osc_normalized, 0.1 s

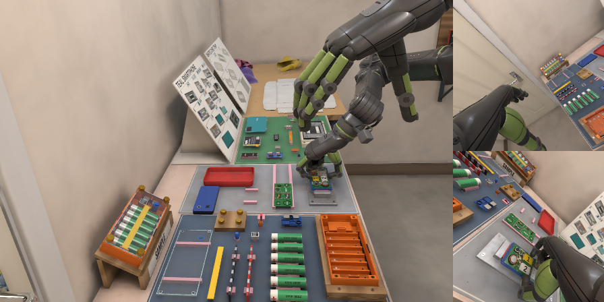R 404 -195 861, 0 -6 -100, 100 0 0, 24, tips 16 20 106, 16 75 108, 6 44 67, -9 40 60, -21 39 55. L 419 274 1214, 0 0 -100, -100 0 0, 96, tips 15 12 123, 21 -106 124, 4 -106 125, -13 -107 122, -28 -104 102. Base. Camera 507 700 1368, 14 -90 -42, -99 -12 -7

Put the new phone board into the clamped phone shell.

[-0.001, 0.000, 0.012, 0.000, 0.000, 0.000, 0.80, 0.000, 0.000, 0.000, 0.000, 0.000, 0.000, 0.000, 0.006, 0.002, -0.006, 0.006, -0.002, 0.000, 0.000, 0.000, 0.000, 0.000, 0.000, 0.000, 0.000, 0.000, -1.00, 0.000, 0.000, 0.000, 0.000, 0.000, 0.000, 0.000, 0.000, 0.000, 0.000, 0.000, 0.000, 0.000, 0.000, 0.000, 0.000, 0.000, 0.000]
